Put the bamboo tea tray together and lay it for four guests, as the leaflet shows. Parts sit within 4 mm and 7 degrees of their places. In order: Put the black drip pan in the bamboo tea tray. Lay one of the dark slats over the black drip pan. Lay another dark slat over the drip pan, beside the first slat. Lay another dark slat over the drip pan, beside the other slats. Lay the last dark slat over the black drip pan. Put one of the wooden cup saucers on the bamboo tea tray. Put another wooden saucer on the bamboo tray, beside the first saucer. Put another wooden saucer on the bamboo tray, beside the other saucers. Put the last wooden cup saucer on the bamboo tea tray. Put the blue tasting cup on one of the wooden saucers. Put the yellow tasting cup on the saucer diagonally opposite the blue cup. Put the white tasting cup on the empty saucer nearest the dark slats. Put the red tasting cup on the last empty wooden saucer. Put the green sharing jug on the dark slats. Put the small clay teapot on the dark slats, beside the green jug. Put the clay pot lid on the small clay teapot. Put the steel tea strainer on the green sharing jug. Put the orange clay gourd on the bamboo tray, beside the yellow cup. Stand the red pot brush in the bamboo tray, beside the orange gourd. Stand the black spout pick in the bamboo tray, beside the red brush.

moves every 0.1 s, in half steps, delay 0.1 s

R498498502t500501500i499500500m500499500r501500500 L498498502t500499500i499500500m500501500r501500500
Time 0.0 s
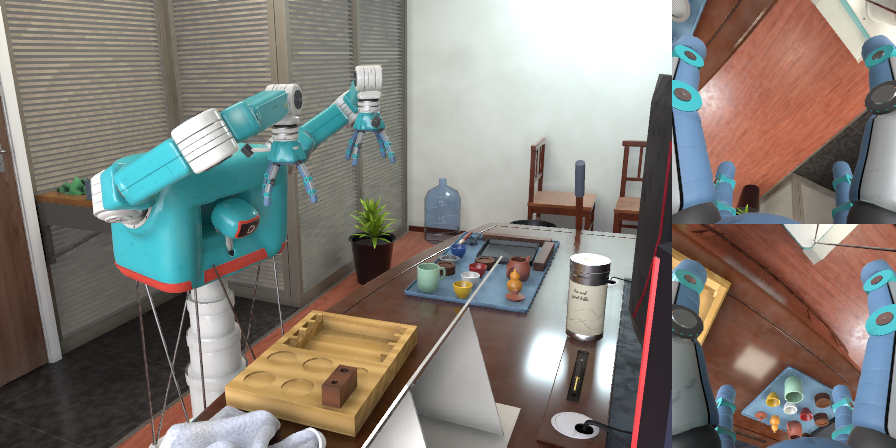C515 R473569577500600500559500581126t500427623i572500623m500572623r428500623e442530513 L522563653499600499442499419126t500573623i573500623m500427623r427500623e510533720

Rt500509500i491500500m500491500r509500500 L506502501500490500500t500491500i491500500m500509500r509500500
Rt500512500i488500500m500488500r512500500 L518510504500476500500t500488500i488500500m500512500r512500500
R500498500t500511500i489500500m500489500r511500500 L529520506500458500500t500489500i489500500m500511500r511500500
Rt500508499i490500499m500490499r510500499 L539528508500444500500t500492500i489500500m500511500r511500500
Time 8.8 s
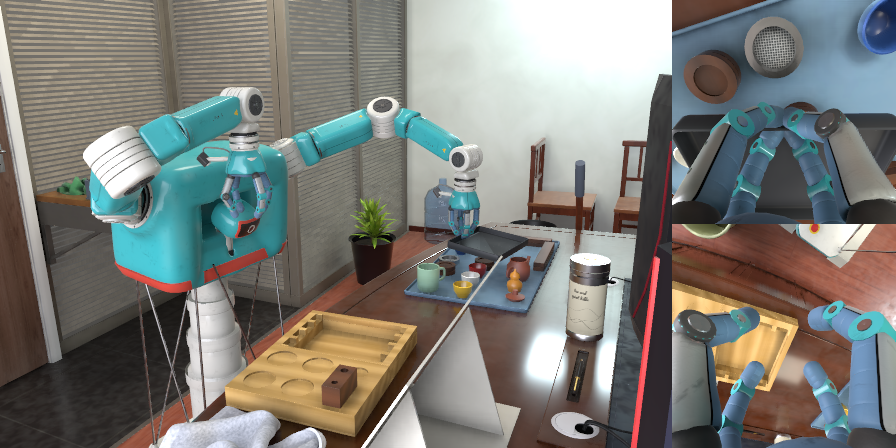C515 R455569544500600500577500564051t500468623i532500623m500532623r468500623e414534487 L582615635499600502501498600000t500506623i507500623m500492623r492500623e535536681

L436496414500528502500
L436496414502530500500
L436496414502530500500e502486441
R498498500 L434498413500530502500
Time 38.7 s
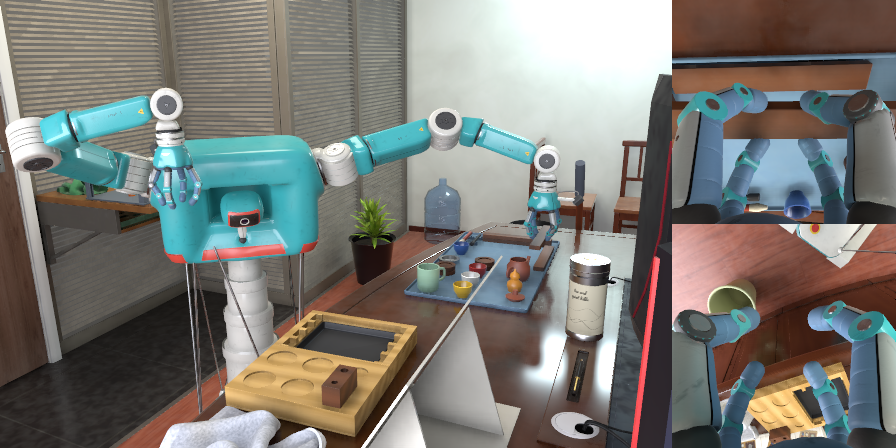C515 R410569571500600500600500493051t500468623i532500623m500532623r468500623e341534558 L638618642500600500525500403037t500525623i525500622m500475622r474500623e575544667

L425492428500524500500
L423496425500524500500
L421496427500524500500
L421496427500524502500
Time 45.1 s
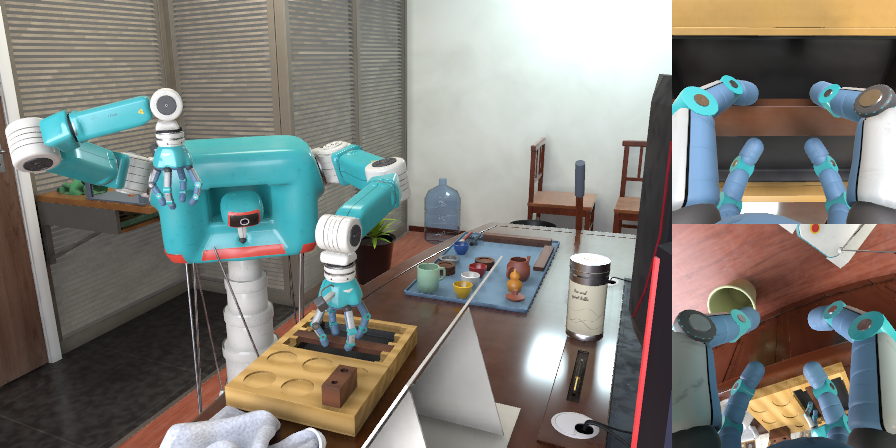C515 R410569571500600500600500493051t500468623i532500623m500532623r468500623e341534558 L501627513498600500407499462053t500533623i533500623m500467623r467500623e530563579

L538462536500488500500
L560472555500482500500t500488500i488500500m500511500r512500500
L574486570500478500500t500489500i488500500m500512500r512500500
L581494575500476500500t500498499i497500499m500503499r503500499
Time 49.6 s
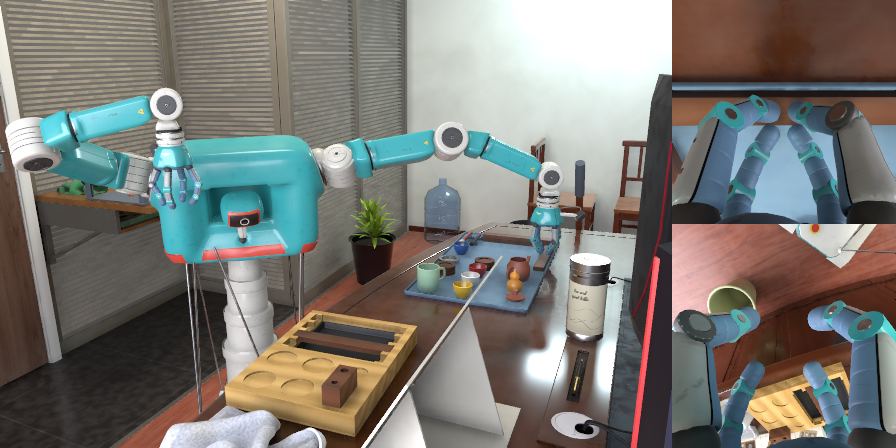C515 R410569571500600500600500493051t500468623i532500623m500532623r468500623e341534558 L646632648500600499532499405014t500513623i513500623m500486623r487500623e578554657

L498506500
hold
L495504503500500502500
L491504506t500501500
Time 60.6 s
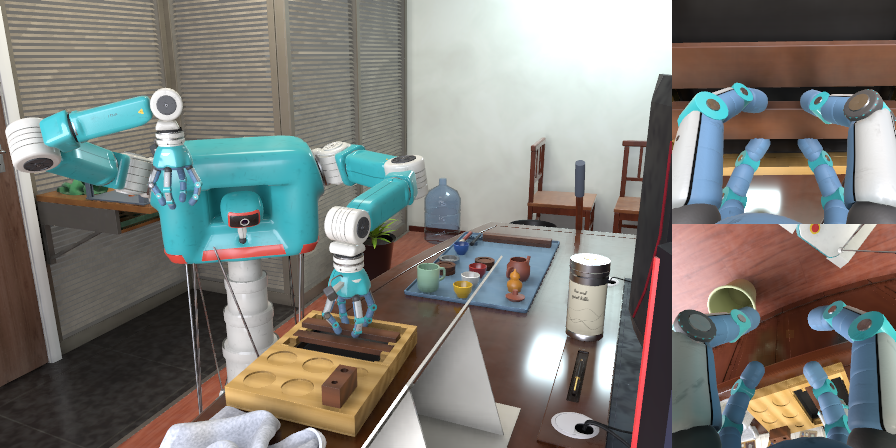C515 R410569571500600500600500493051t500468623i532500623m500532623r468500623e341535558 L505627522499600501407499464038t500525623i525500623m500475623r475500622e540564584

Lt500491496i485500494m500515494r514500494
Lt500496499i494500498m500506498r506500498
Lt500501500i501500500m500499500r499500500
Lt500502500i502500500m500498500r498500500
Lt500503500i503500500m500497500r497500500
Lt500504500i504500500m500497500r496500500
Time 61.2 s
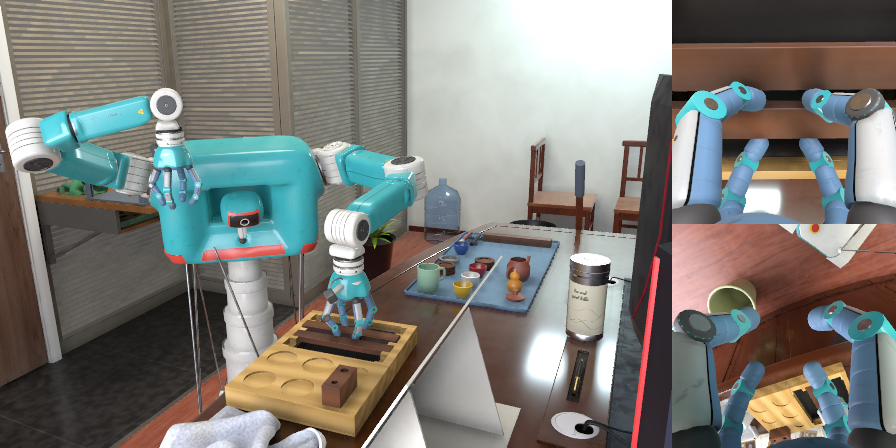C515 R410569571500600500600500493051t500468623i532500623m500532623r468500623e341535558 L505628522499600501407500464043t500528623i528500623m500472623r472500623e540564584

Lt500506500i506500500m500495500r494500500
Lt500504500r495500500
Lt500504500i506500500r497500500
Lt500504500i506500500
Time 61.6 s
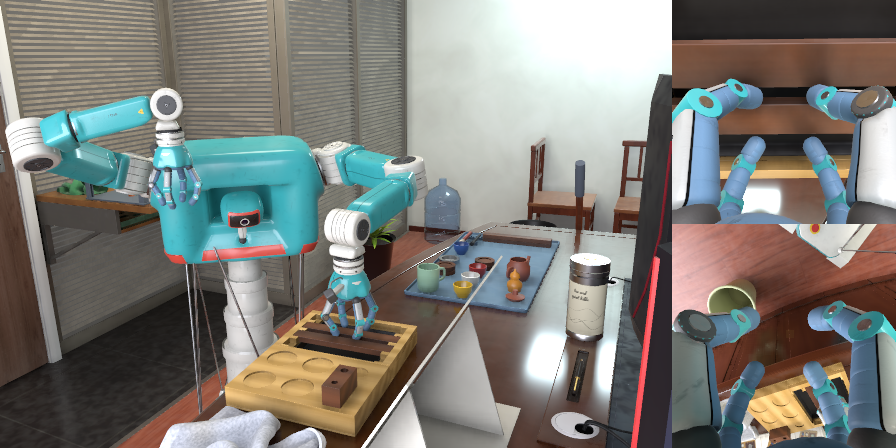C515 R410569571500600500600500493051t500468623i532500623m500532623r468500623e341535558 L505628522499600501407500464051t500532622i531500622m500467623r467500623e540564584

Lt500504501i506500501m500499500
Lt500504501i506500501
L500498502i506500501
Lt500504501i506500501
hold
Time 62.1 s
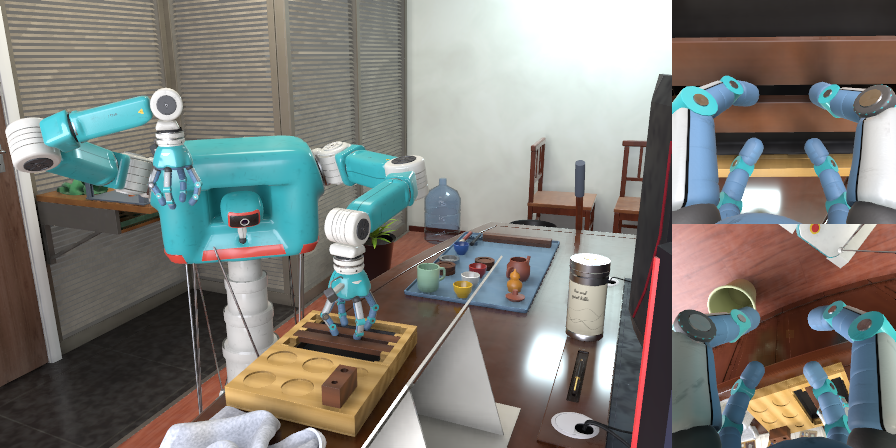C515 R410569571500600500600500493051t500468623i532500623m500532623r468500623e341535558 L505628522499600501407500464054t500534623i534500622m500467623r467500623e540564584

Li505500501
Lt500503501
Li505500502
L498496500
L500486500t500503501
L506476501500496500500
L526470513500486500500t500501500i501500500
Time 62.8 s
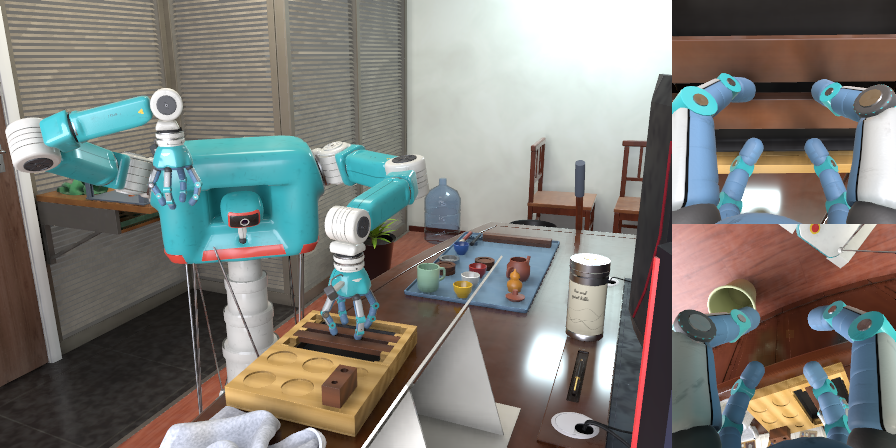C515 R410569571500600500600500493051t500468623i532500623m500532623r468500623e341535558 L506625522499600501407500463057t500536624i538500624m500467623r467500623e541563584

L550470526500476500500t500498499i497500499
L574478539500464500500i496500499
L589488546500456500500
L596492552500454500500t500499500
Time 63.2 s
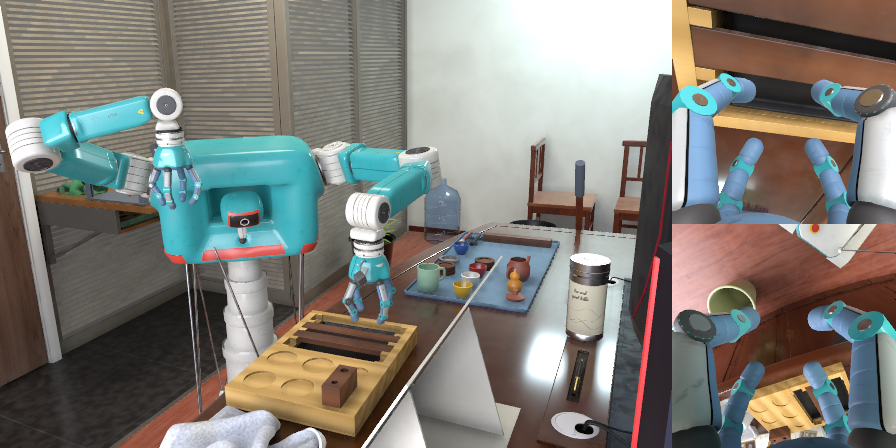C515 R410569571500600500600500493051t500468623i532500623m500532623r468500623e341535558 L518621528499600501417500444055t500535623i535500624m500466623r467500623e549560590

L593492555500454500500
L592492559500454500500
L590490561500456500500
L587492562500456500500
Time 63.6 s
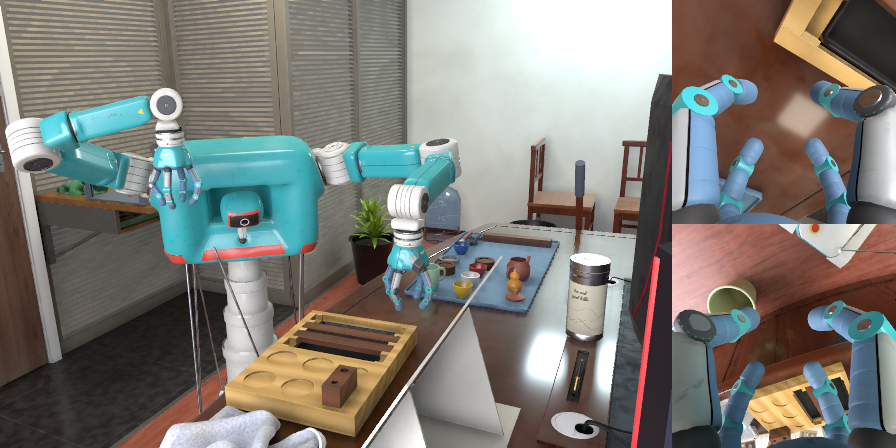C515 R410569571500600500600500493051t500468623i532500623m500532623r468500623e341535558 L541620542499600500444499417054t500534623i534500623m500466623r467500623e566556609

L585492562500456500500
L587492566502456500500
L584492570502456500500
L581492571500456500500
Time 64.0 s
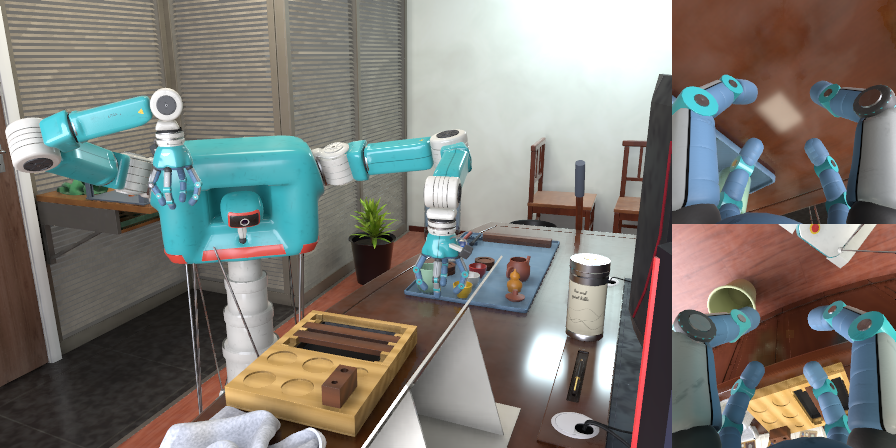C515 R410569571500600500600500493051t500468623i532500623m500532623r468500623e341535558 L560619556499600500475500403054t500534623i534500623m500466623r467500623e574553626

L579492573500458498500
L577492575500458498500
L576492577500458500500
L576492579500458500500
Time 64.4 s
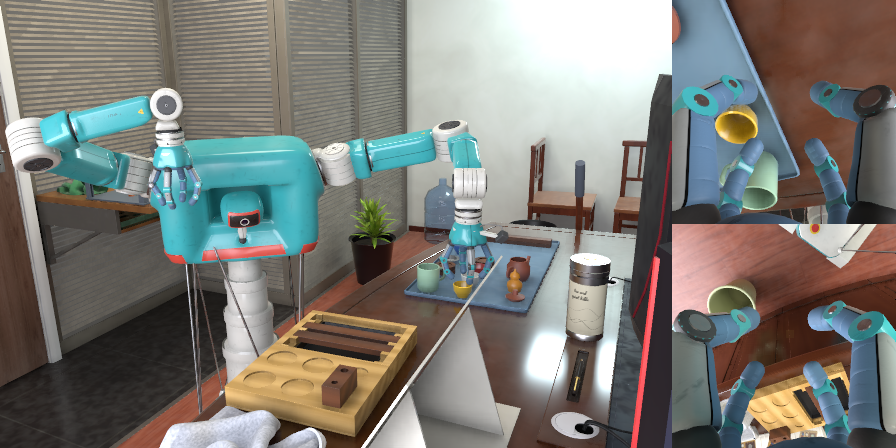C515 R410569571500600500600500493051t500468623i532500623m500532623r468500623e341535558 L575618570499600500504500400054t500534623i534500623m500466623r467500623e577550639

L574494580500458500500
L569494583500458500500
L567494585500458500500
L566496587500458500500
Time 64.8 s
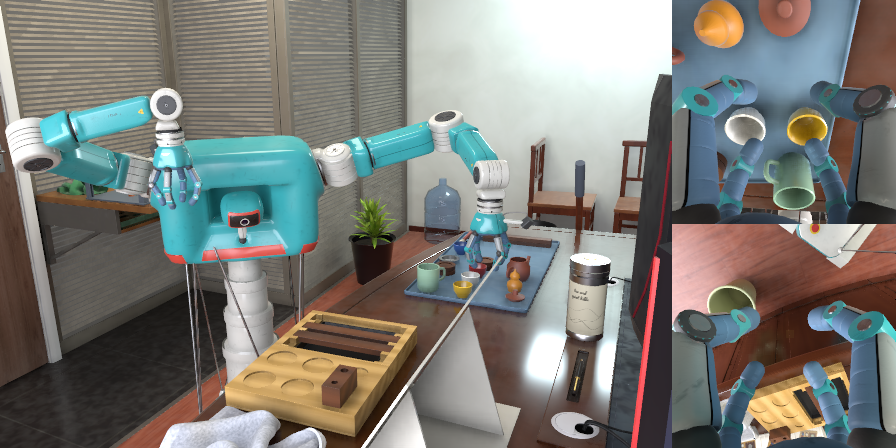C515 R410569571500600500600500493051t500468623i532500623m500532623r468500623e341535558 L593617590499600499539500408054t500534623i534500623m500466623r467500623e576544658

L564498586502458500500
L562500588502458500500
L559500591500458498500
L557500593500458498500e485488544
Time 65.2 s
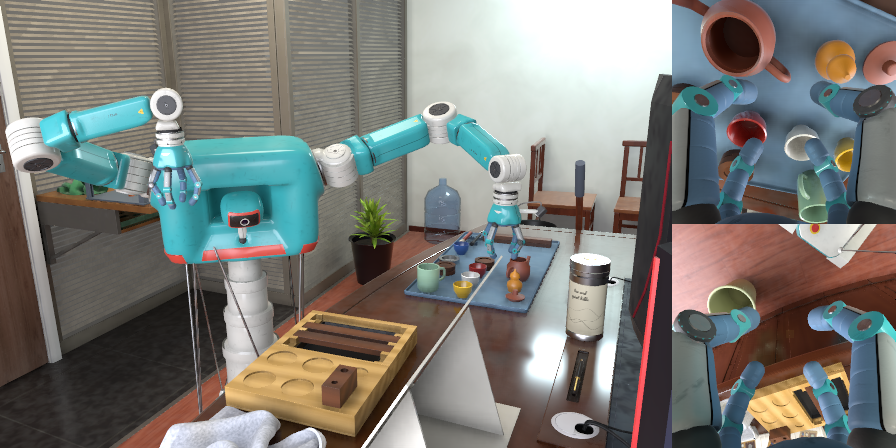C515 R410569571500600500600500493051t500468623i532500623m500532623r468500623e341535558 L607617610499600500567500425054t500534623i534500623m500466623r467500623e573540669

L555500593500458500500
L552502594500458500500
L550502598502458500500
L545504599500458500500
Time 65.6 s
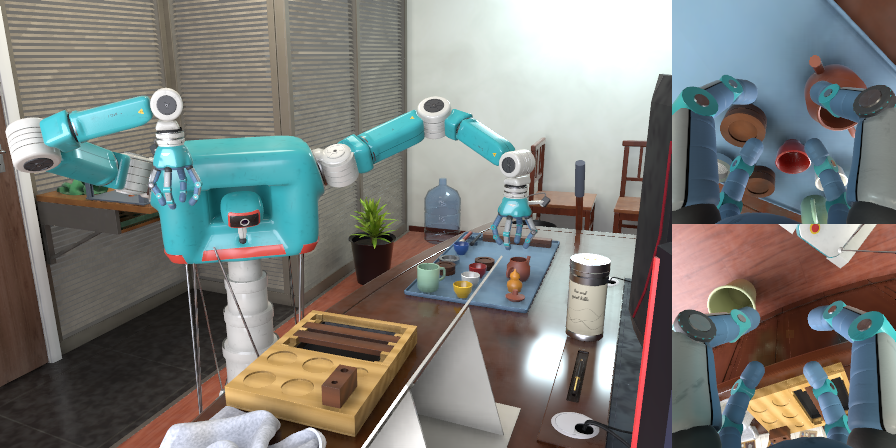C515 R410569571500600500600500493051t500468623i532500623m500532623r468500623e341535558 L617618628499600500585500447054t500534623i534500623m500466623r467500623e571538675

L543506599500458498500
L541506598502458498500e492500519
L539506600500458500500
L537508601500458500500
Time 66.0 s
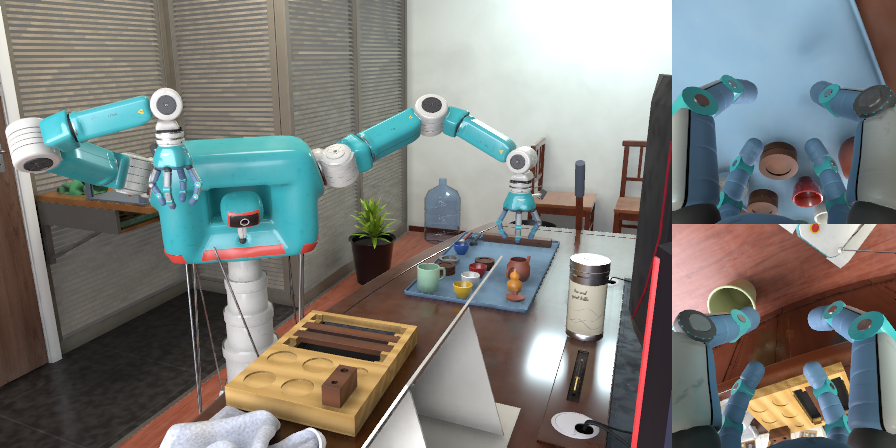C515 R410569571500600500600500493051t500468623i532500623m500532623r468500623e341535558 L627619649500600500597500477054t500534623i534500623m500466623r467500623e568537679

L534508603502458500500
L530508602500456500500
L529508600500456498500
L523506590502462498500e511520496
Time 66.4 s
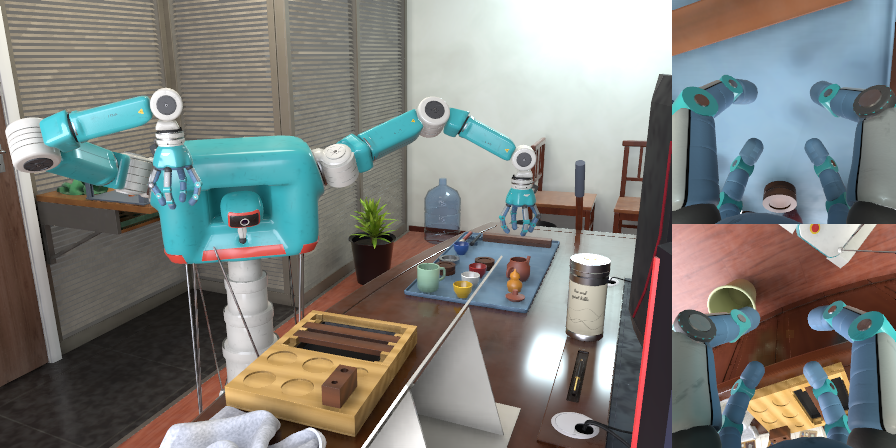C515 R410569571500600500600500493051t500468623i532500623m500532623r468500623e341535558 L635622674500600499599500514054t500534623i534500623m500466623r467500623e569539680

L518504575502468500500e511524494
L512502551500478500500e510518490
L506500530500488500500e509510487
L503498515
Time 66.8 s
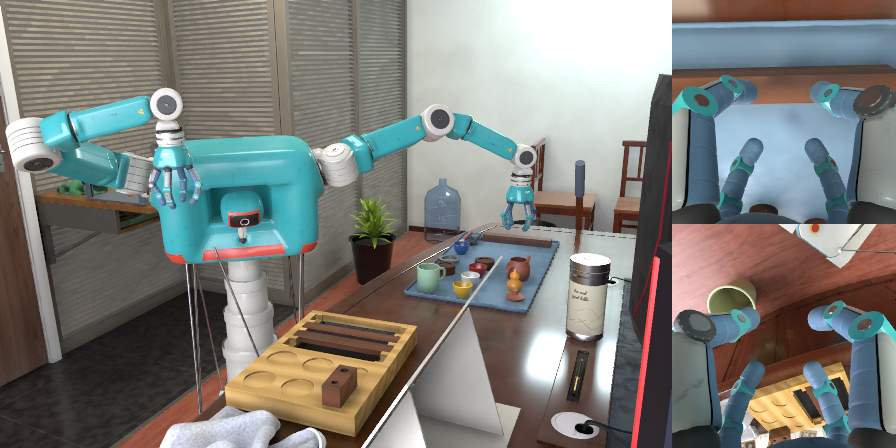C515 R410569571500600500600500493051t500468623i532500623m500532623r468500623e341535558 L638623686500600500595500532054t500534623i534500623m500466623r467500623e571543678

hold
hold
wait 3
L498500502
hold
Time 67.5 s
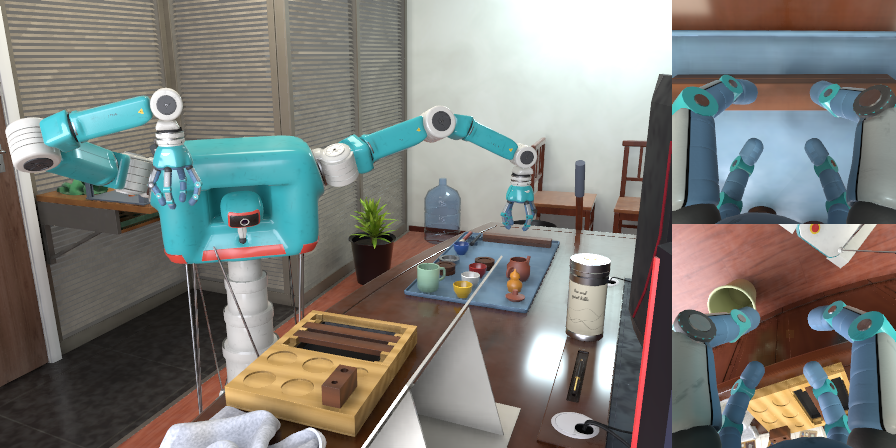C515 R410569571500600500600500493051t500468623i532500623m500532623r468500623e341535558 L638623687500600500595500532054t500534623i534500623m500466623r467500623e571543677

L500498500
hold
hold
L500508502
L499520504
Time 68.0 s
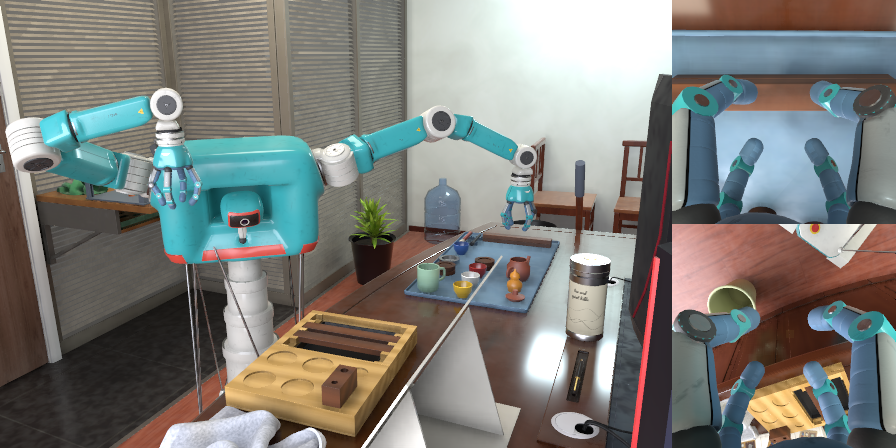C515 R410569571500600500600500493051t500468623i532500623m500532623r468500623e341535558 L638623687500600500595500532054t500534623i534500623m500466623r467500623e572543677

L499528504498498498500
L499532504
L497526504500500500500
L498520502
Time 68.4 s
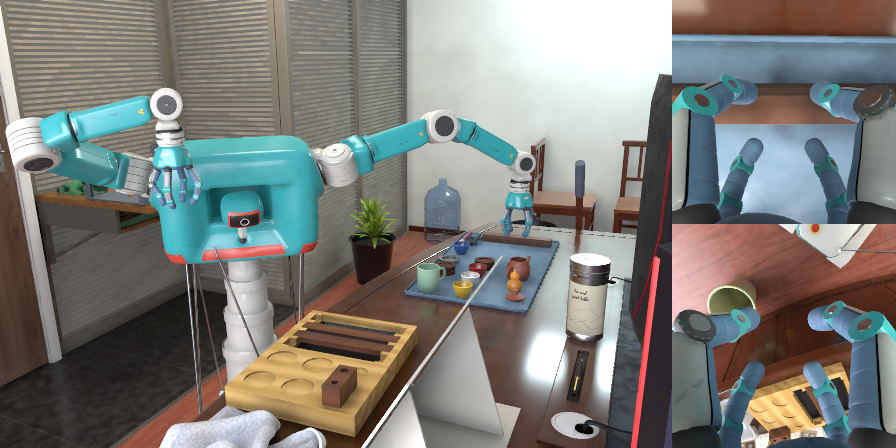C515 R410569571500600500600500493051t500468623i532500623m500532623r468500623e341535558 L637630688501600499594500533054t500534623i534500623m500466623r467500623e574546672

L500508502
hold
hold
Lt500496500i495500500m500504500r503500500
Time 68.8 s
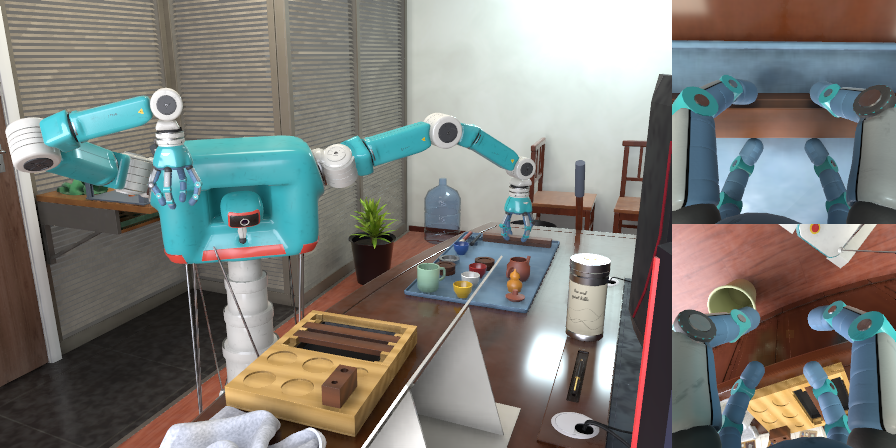C515 R410569571500600500600500493051t500468623i532500623m500532623r468500623e341535558 L637632688500600499595500533054t500534623i534500623m500466623r467500623e575547670

Lt500488500i487500500m500512500r511500500
Lt500488500r511500500
Lt500488500i488500500m500512500r511500500
Lt500497498i495500497m500504498r503500498
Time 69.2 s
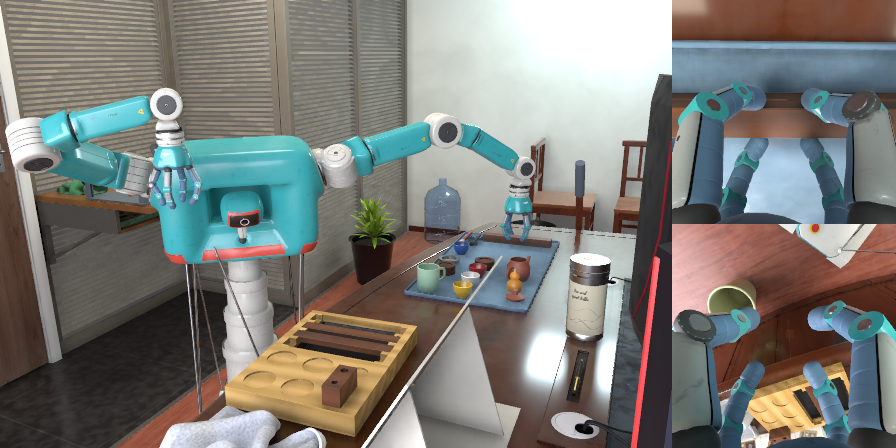C515 R410569571500600500600500493051t500468623i532500623m500532623r468500623e341535558 L637632688500600499594500533039t500526624i526500625m500473624r473500624e575547670

Lt500493496i488500494m500512494r511500495
Lt500487493i481500490m500520490r519500491
Lt500486494i480500491m500521491r520500492
Lr519500492
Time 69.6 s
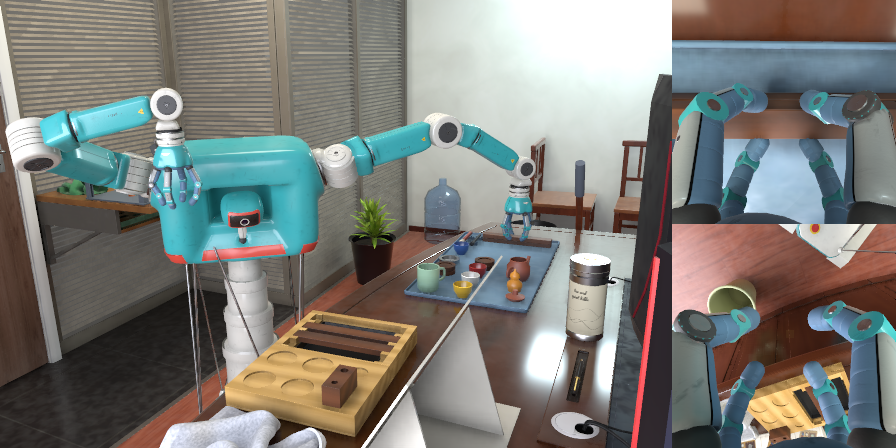C515 R410569571500600500600500493051t500468623i532500623m500532623r468500623e341535558 L637632688500600499595500533037t500525623i525500623m500474623r474500622e575547670

Lm500519492
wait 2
L497484504
L494472501500502500500
L486464477500512500500e480462527
L482462445502524502500e476458526
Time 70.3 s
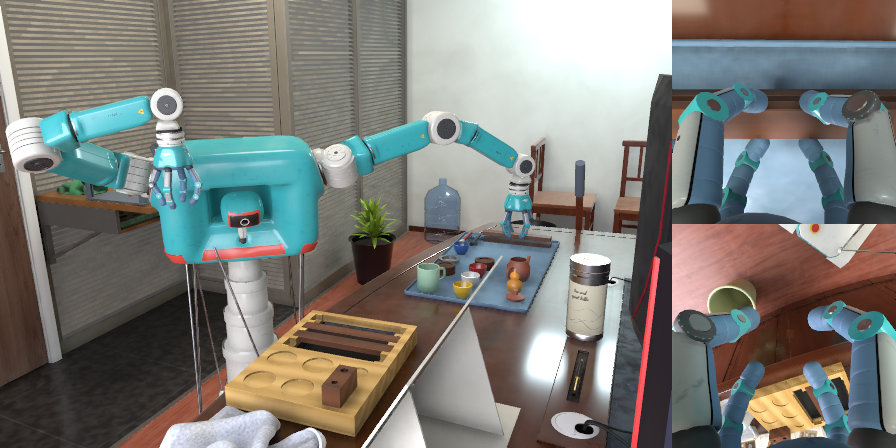C515 R410569571500600500600500493051t500468623i532500623m500532623r468500623e341535558 L636628687500600499595500531037t500525623i525500623m500474623r474500622e572542675

L480464418502536500500e479462522
L477468402498542500500
L471468400498544500500
L467470400500546500500
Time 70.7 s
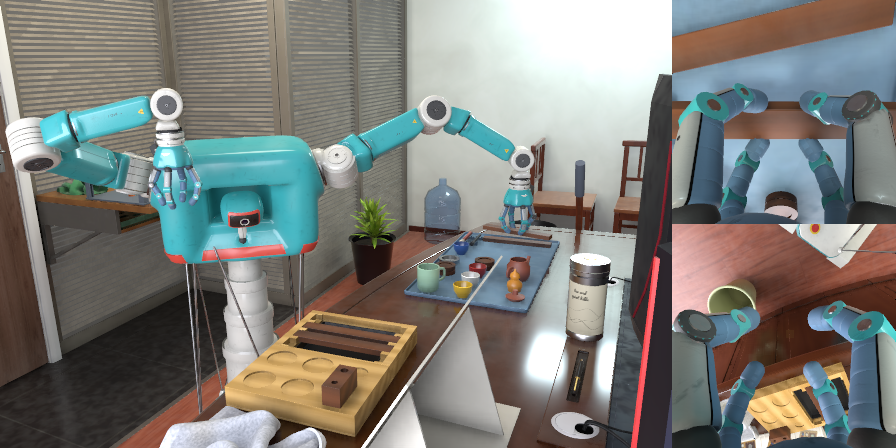C515 R410569571500600500600500493051t500468623i532500623m500532623r468500623e341535558 L632621669500600500600500504037t500525623i525500623m500474623r474500622e568534678

L463478399500546500500
L461484398500546502500
L459488398498544502500
L455494399498544502500
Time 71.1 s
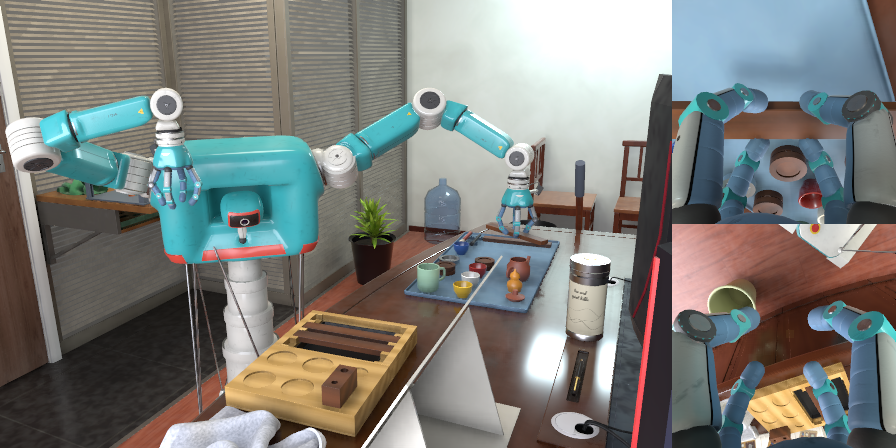C515 R410569571500600500600500493051t500468623i532500623m500532623r468500623e341535558 L624617646500600500595500469037t500525623i525500623m500474623r474500622e567532677

L450494402500546500500
L448494402500546500500
L448496404498544502500
L444496405498544502500
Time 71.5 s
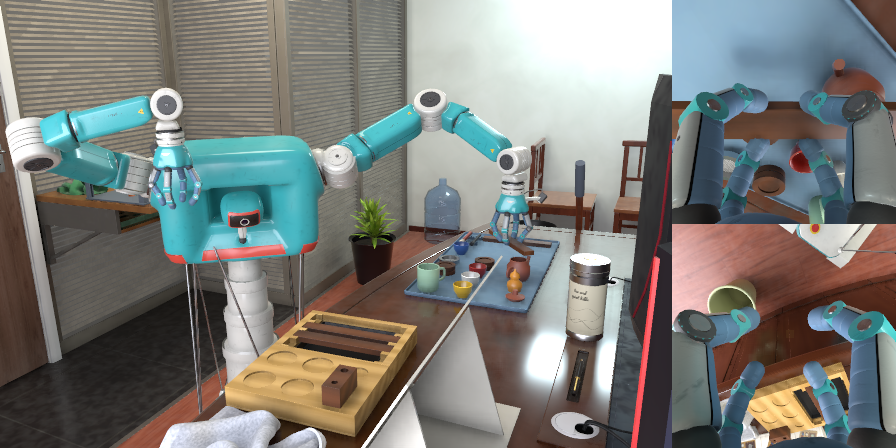C515 R410569571500600500600500493051t500468623i532500623m500532623r468500623e341535558 L613616624500600500579500438037t500525623i525500623m500474623r474500622e569534673

L441496407498544500500
L439498410500544500500
L436500412500544500500
L434502413500544500500
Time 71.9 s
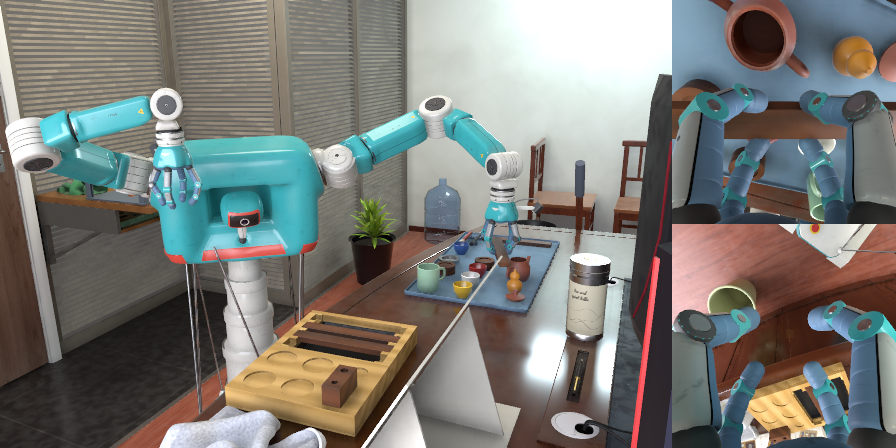C515 R410569571500600500600500493051t500468623i532500623m500532623r468500623e341535558 L599616604500600500554500416037t500525623i525500623m500474623r474500622e574540665

L431502415500544502500
L429502416498544502500
L427502418498546500500
L424502419500546500500e508532428
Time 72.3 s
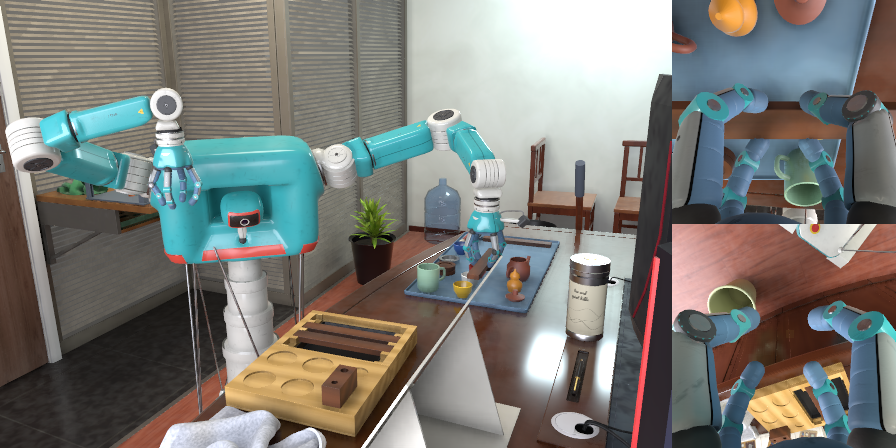C515 R410569571500600500600500493051t500468623i532500623m500532623r468500623e341535558 L584617585500600500522500402037t500525623i525500623m500474623r474500622e577548653

L422502421500546500500e503530423
L419500425498546500500e499534424
L419502429500544500500
L418502430500546500500i482499492m499519491r519499492
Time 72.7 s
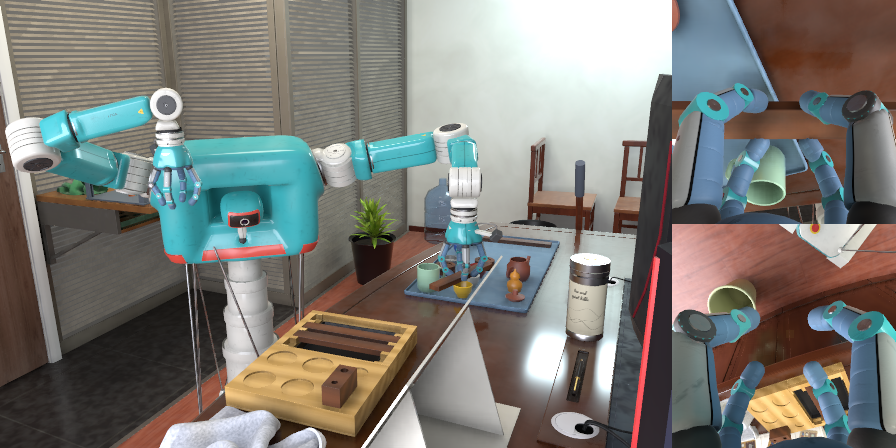C515 R410569571500600500600500493051t500468623i532500623m500532623r468500623e341535558 L567618568500600500487500401037t500525623i525500623m500474623r474500622e577556636

L414502432500546500500
L411502435500546500500i482499492m499519491r519499492
L411502437498548500500i481499492m499519492r519499492
L410502439498548502500
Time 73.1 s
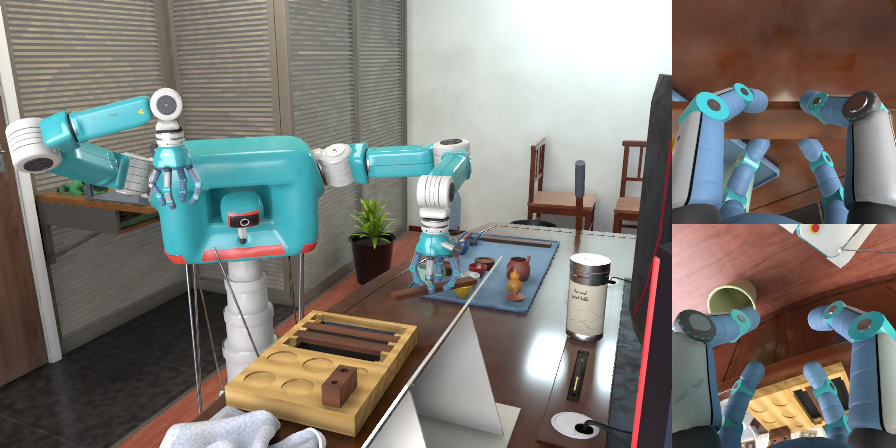C515 R410569571500600500600500493051t500468623i532500623m500532623r468500623e341535558 L548619553500600500453500412037t500525623i525500623m500474622r474500622e572562618

L408502443500548500500
L405502444500548500500
L404500448500548500500
L406500450500548500500i482499492m499519492r519499492
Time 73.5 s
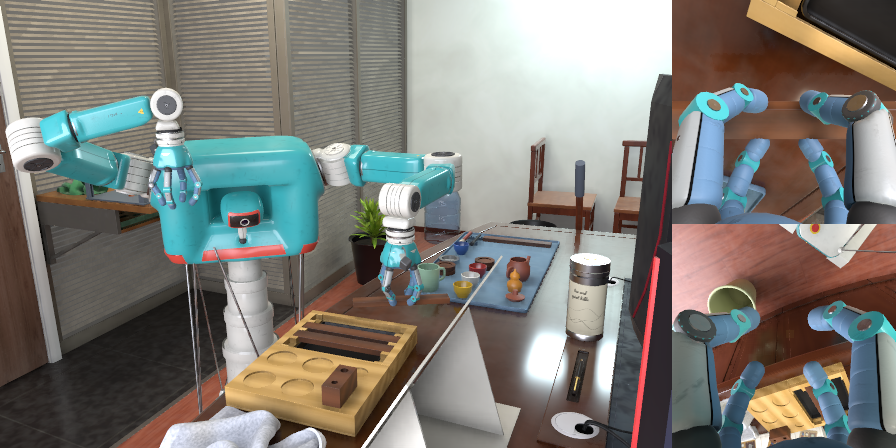C515 R410569571500600500600500493051t500468623i532500623m500532623r468500623e341535558 L528621540500600500424500434037t500525623i525500623m500474622r474500622e561566601

L415502458498546500500i482499492m499519492r519499492
L427504467498538500500i482499492m499519492r519499492
L455506481500522500500i482499492m499519492r519499492
L483510493500508500500i482499492m499519492r519499492
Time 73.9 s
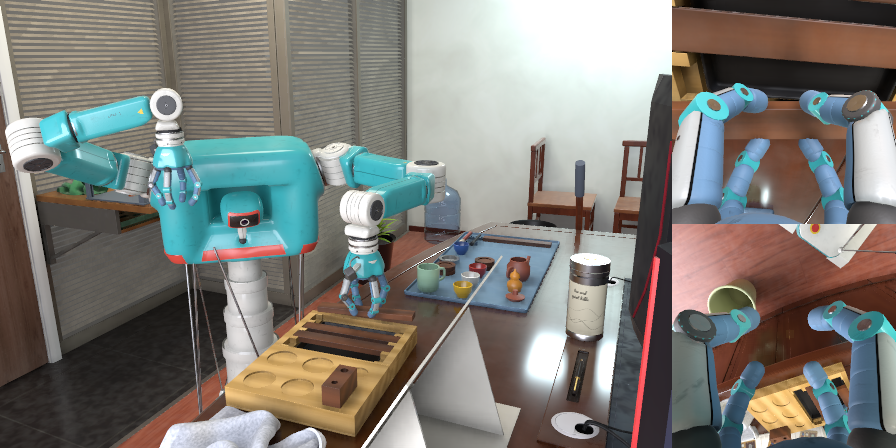C515 R410569571500600500600500493051t500468623i532500623m500532623r468500623e341535558 L510622531500600500408500461037t500525623i525500623m500474622r474500622e550568590

L498506500i482499492m499519492r519499492
Li482499492m499519492r519499492
Li482499492m499519492r519499492
L500496502t500487494i482499492m499519492r519499492
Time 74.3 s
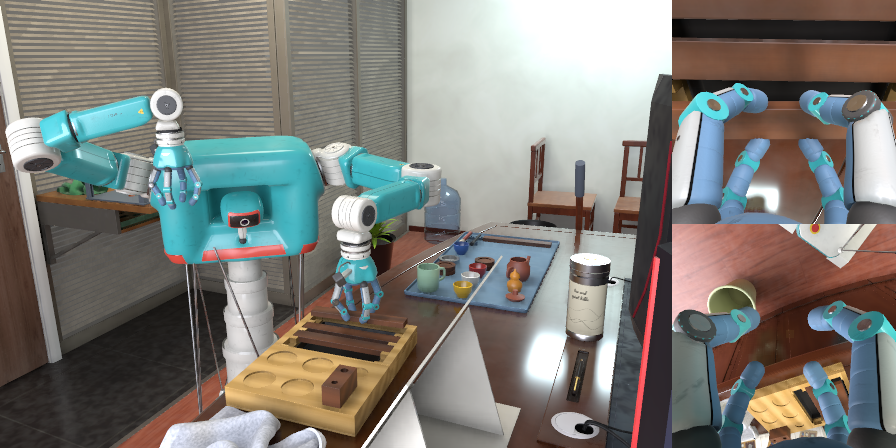C515 R410569571500600500600500493051t500468623i532500623m500532623r468500623e341535558 L509623531500600500407500462037t500525623i525500623m500474622r474500622e549569590

Li482499492m498519492r519499492
Li482499492m498519492r519499492
Li482499492m498519492r519499492
Li482499492m498519492r519499492
Li482499492m498519492r519499492
L500496502500502500500i482499493m498519492r519499492
Li482499493m498519492r519499492
Li482499493m498519492r519499492
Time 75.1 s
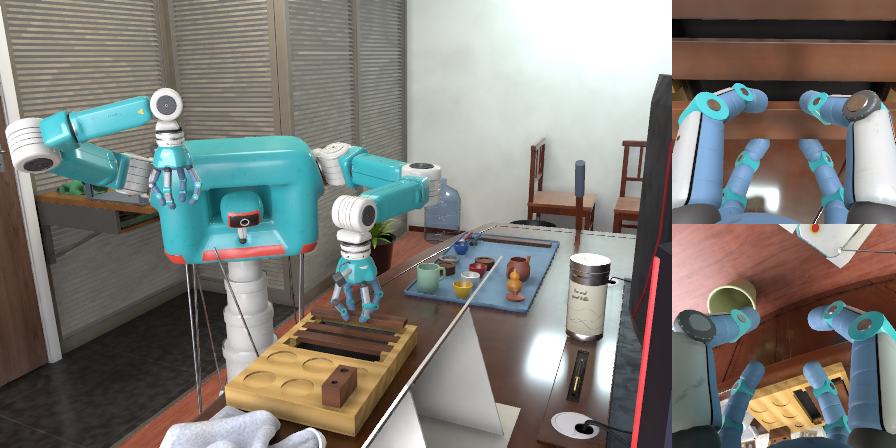C515 R410569571500600500600500493051t500468623i532500623m500532623r468500623e341535558 L509623531500600500407500463037t500524623i525500623m500474622r474500622e549569590

L500498502i482499492m498519492r519499492
L499502504i482498492m498519492r519499492
L497508505502500502500i482498492m498519492r519498492
L497508504i482498493m498519492r519498492
L498508502i482498493m498519492r519498492
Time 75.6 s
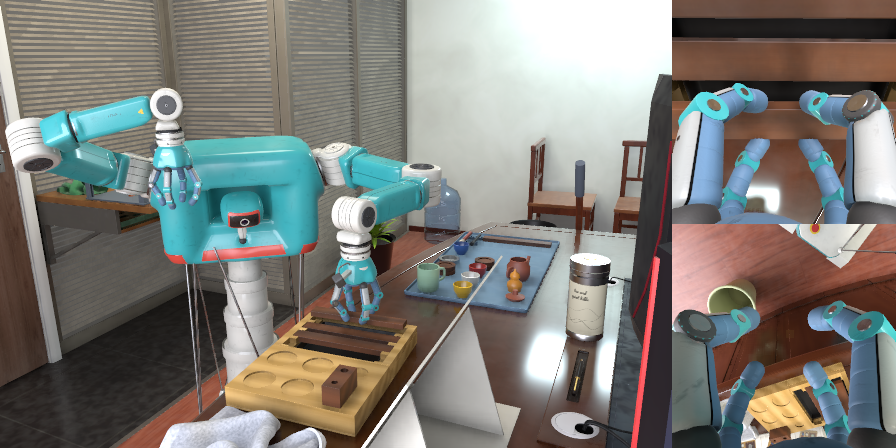C515 R410569571500600500600500493051t500468623i532500623m500532623r468500623e341535558 L509625531499600501407499463037t500524623i525500623m500474622r474500622e549570590

L500508502i482498493m498519492r519498492
L500504502i482498492m498519492r519498491
Lt500490496i486499494m499514494r515499494
Lt500497499i495500499m499505499r505500499
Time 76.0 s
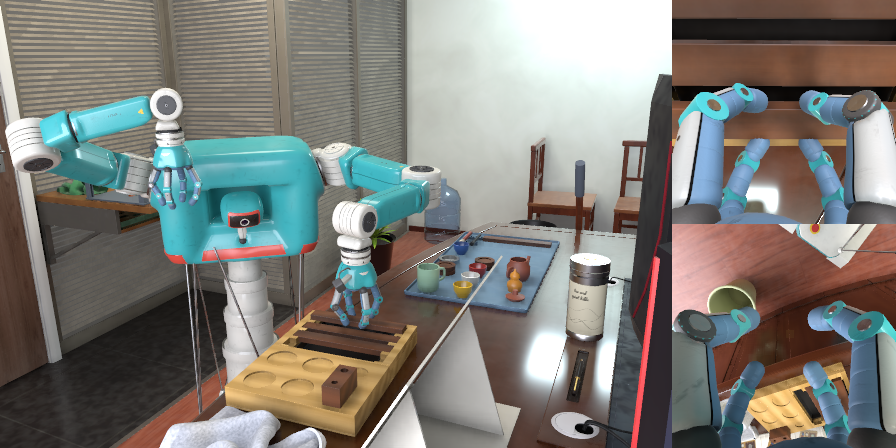C515 R410569571500600500600500493051t500468623i532500623m500532623r468500623e341535558 L509627531499600501407499463037t500525623i525500623m500474622r474500622e549571590

Lt500501500i501500500m500499500r499500500
Lt500502500i502500500m500498500r498500500
Lt500503500i503500500m500497500r497500500
Lt500504500i504500500m500497500r496500500
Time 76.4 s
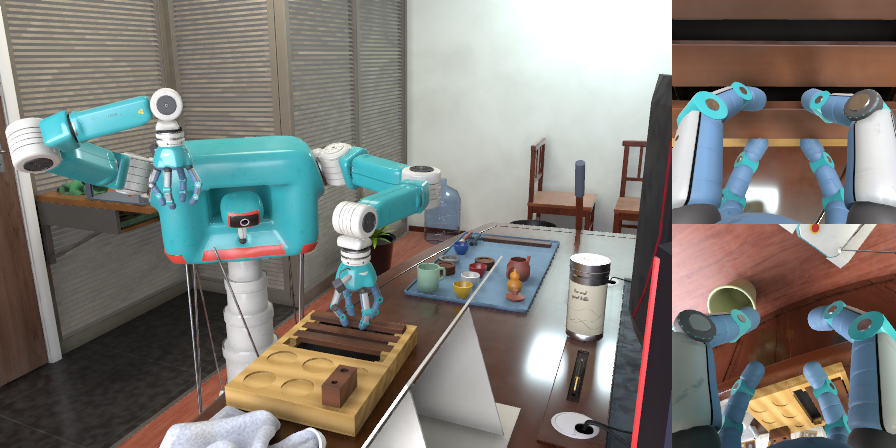C515 R410569571500600500600500493051t500468623i532500623m500532623r468500623e341535558 L509627531499600501407499463041t500527623i527500623m500472623r472500623e549571590

Lt500506500i507500500m500494500r494500500
Li505500500m500496500r496500500
hold
hold
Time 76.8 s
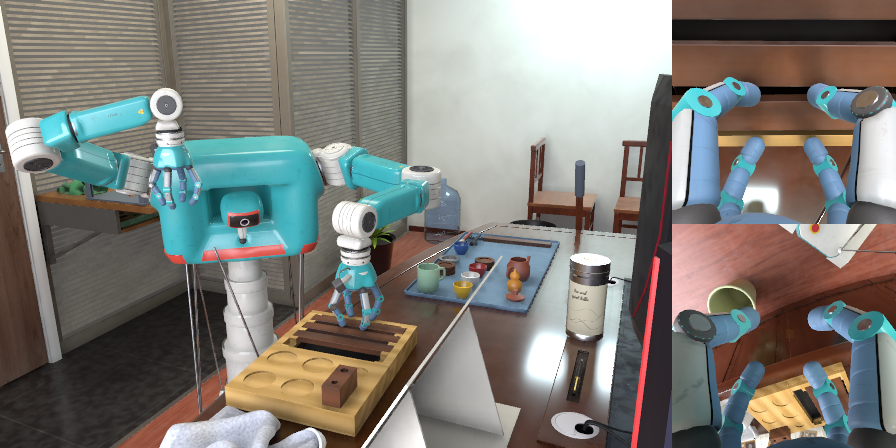C515 R410569571500600500600500493051t500468623i532500623m500532623r468500623e341535558 L509626531499600501407499463053t500533623i533500623m500467623r466500623e549571590

hold
hold
L502486502500498500500
L509474506500494500500
L531472517500484500500
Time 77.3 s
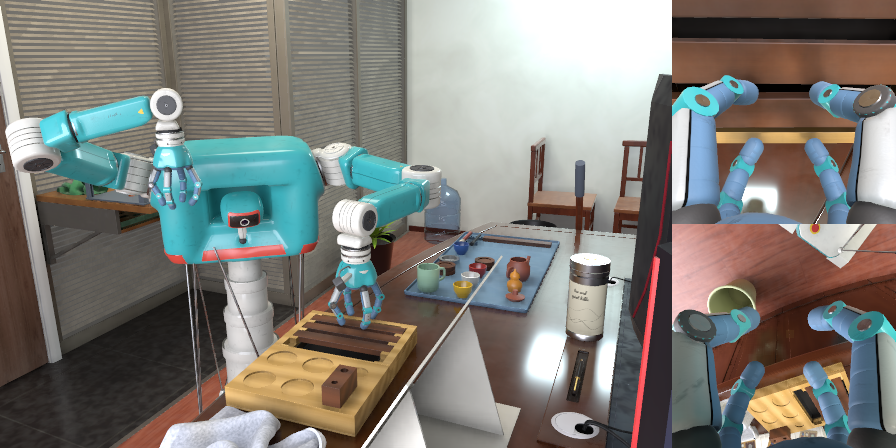C515 R410569571500600500600500493051t500468623i532500623m500532623r468500623e341535558 L510624531499600501408499461054t500533623i534500623m500467623r466500623e550569591

L558478528500470500500
L580484541500460500500e555482552
L592490549500452500500e560480565
L595492554500450500500
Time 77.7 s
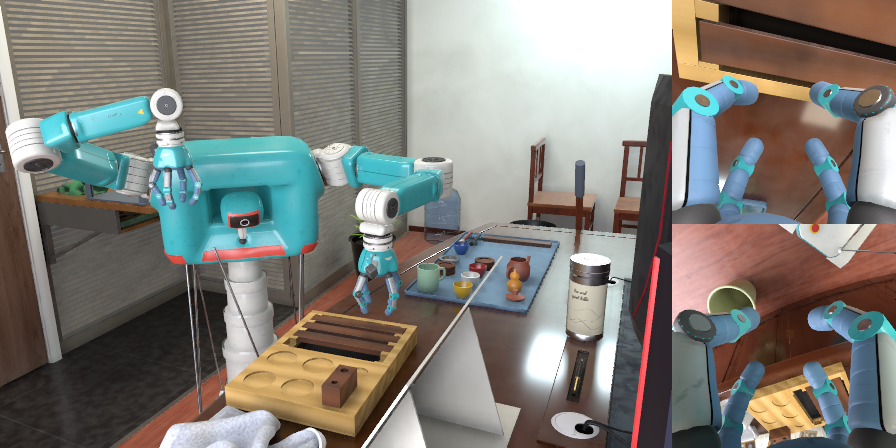C515 R410569571500600500600500493051t500468623i532500623m500532623r468500623e341535558 L526621539499600501423500437054t500533623i534500623m500467623r466500623e561566602

L593492555500452500500
L592494557500452500500
L592492559500452500500
L589492563500454500500
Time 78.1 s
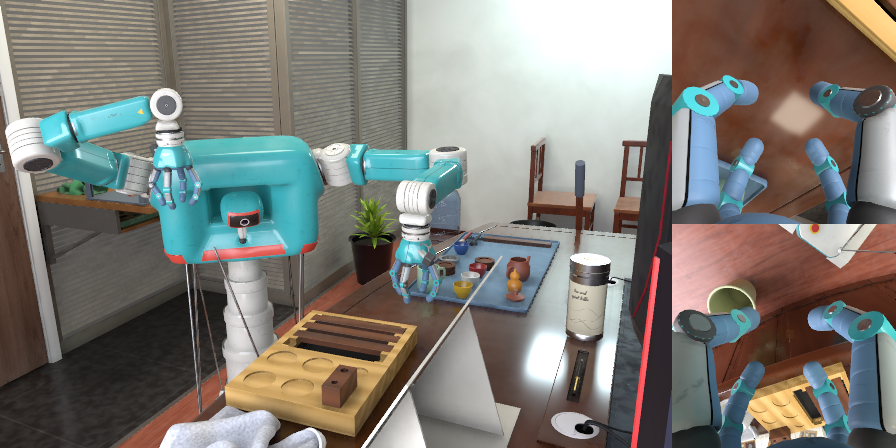C515 R410569571500600500600500493051t500468623i532500623m500532623r468500623e341535558 L546620552499600500451499413054t500533623i534500623m500467623r466500623e572562619

L587494564500454498500
L587494566500454498500
L586494570500454500500
L581492573500454500500
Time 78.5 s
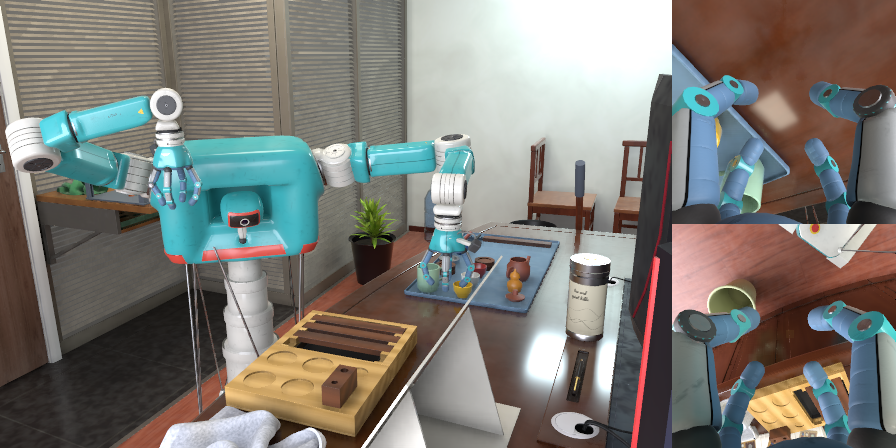C515 R410569571500600500600500493051t500468623i532500623m500532623r468500623e341535558 L565619566499600500484499401054t500533623i534500623m500467623r466500623e577556637

L579492573500456500500
L579494575500456500500
L576494579502456500500
L575494582502456500500
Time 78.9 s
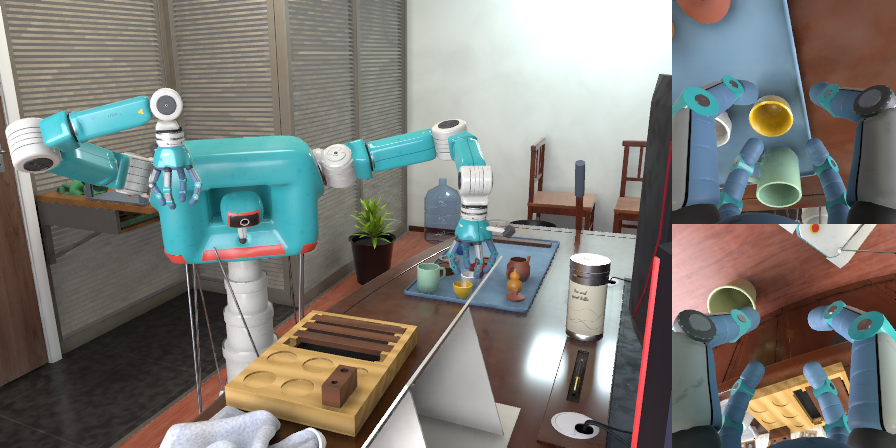C515 R410569571500600500600500493051t500468623i532500623m500532623r468500623e341535558 L583618582499600500518500402054t500533623i534500623m500467623r466500623e577549653

L573494584500456500500
L569496585500456500500
L566498587500456500500
L566498589500456498500
